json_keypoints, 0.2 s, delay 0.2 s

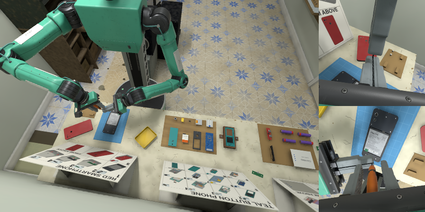R 519 -24 985, -12 27 -96, 39 -87 -30, 34. L 510 -7 951, 38 -87 -31, -92 -40 1, 1. Base. Camera 877 368 1751, -48 -8 -88, -14 99 -2
{"right": {"points": [533.8, -56.4, 1100.1, 508.3, -0.9, 993.3, 529.4, -47.6, 977.5]}, "left": {"points": [464.6, 98.1, 987.9, 500.4, -10.8, 951.1, 519.4, -2.5, 950.9]}, "base": [0.0, 0.0, 0.000]}

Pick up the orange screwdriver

{"right": {"points": [533.1, -55.6, 1096.0, 507.8, -0.1, 989.2, 528.8, -46.8, 973.4]}, "left": {"points": [464.8, 98.3, 987.8, 499.6, -11.1, 951.1, 520.6, -2.0, 950.9]}}
